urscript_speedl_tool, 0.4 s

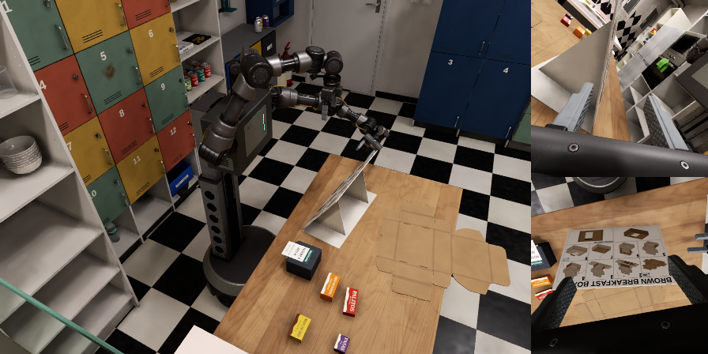R 240 796 1378, 0 100 0, 44 0 90, 110. L 468 1154 1557, -58 0 -82, -70 -50 50, 61. Base. Camera 1305, -2 64 77, 100 3 0

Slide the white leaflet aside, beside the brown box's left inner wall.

speedl(in_tool([0.000, 0.000, 0.000, 0.00, 0.00, 0.00]), a=5) # right
rq_move(0) # right
speedl(in_tool([-0.008, -0.052, 0.100, -0.01, 0.00, 0.01]), a=5) # left
rq_move(125) # left
set_base([0.000, 0.000, 0.000])
